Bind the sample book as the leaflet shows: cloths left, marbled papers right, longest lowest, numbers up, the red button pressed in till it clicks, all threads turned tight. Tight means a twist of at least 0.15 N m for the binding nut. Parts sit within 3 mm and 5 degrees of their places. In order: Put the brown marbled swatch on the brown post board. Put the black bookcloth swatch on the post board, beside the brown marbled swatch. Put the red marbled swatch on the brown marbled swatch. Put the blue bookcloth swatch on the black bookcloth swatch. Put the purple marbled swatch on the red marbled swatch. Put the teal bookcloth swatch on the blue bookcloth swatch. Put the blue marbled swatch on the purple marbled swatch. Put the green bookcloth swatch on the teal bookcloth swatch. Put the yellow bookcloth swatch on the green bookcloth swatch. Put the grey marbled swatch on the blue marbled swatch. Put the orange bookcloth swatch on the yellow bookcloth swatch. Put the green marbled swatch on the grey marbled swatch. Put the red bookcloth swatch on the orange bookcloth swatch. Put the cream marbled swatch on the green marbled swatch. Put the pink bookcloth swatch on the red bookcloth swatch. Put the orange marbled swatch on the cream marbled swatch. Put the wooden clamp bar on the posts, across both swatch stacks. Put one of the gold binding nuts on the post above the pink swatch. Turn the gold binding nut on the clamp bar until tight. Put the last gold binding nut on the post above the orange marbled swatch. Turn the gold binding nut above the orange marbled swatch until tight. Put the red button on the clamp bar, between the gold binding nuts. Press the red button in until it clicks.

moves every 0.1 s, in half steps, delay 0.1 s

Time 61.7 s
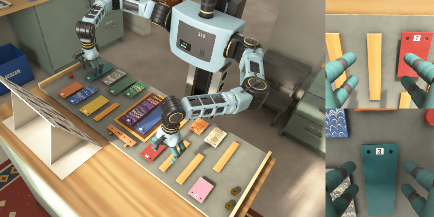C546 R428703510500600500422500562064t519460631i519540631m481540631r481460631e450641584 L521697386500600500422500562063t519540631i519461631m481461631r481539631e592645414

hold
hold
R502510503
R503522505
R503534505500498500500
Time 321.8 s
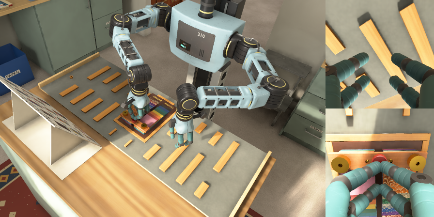C546 R490699433495600503421494561000t519495630i519507631m481506631r481494631e468638504 L533694398500600500535501406029t518523631i519478631m481478631r481522631e607642414

R476422544t500479501i500521501m500522500r500478500
R460434574t500483501
R445454596t500492500 L501498504
R436474607
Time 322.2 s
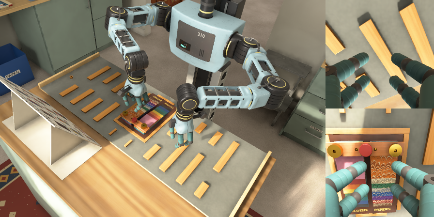C546 R486688440495600502421495561035t519474631i519525631m481525631r481475631e463632509 L533693398500600500535501406029t518523631i519478631m481478631r481522631e608642414

R434482610i500502500e434490600
R435486612e442492605
R436486614
R439486607
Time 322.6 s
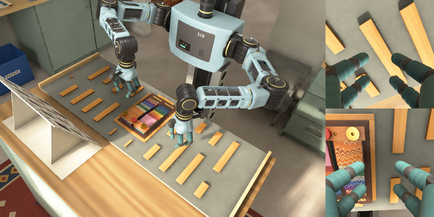C546 R475685458495600502421495561039t519472631i519528631m481528631r481472631e451630526 L532694398500600500535501406029t518523631i519478631m481478631r481522631e608642414

R442488601
R448490589
R455492577
R463492565
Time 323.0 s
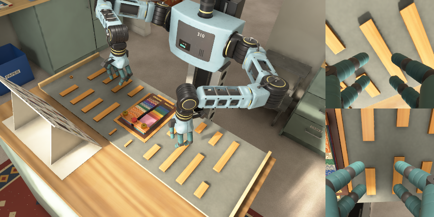C546 R466683474496600502421495561039t519472631i519528631m481528631r481472631e445631544 L532693398500600500535501406029t518523631i519478631m481478631r481522631e608642414

R472492552
R479494538
R486496526
R493498514
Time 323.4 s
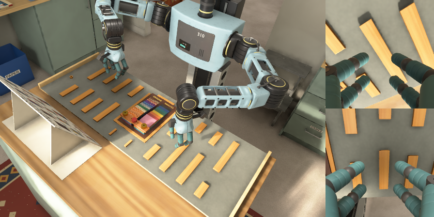C546 R461682483496600503421495561039t519472631i519528631m481528631r481472631e444633554 L532693398500600500535500406029t518523631i519478631m481478631r481522631e608642414

hold
R501500504
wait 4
R503498501
hold
hold
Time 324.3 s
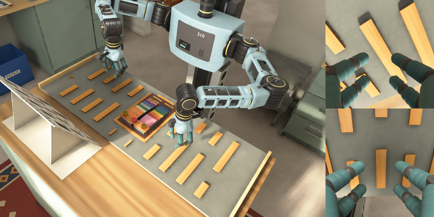C546 R461682484496600503421494561039t519472631i519528631m481528631r481472631e444633556 L532693398500600500535500406029t518523631i519478631m481478631r481522631e608642414

R503500501
hold
hold
hold
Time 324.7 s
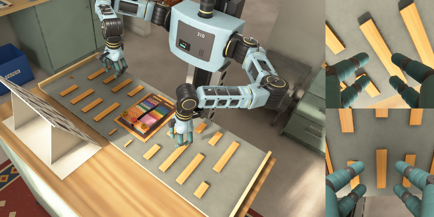C546 R461682484496600503421494561039t519472631i519528631m481528631r481472631e444633556 L532693398500600500535500406029t518523631i519478631m481478631r481522631e608642414

hold
hold
hold
hold
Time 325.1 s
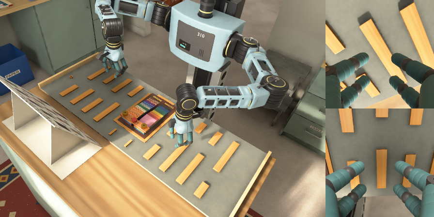C546 R461682484496600503421494561039t519472631i519528631m481528631r481472631e444633556 L532693398500600500535500406029t518523631i519478631m481478631r481522631e608642414

done
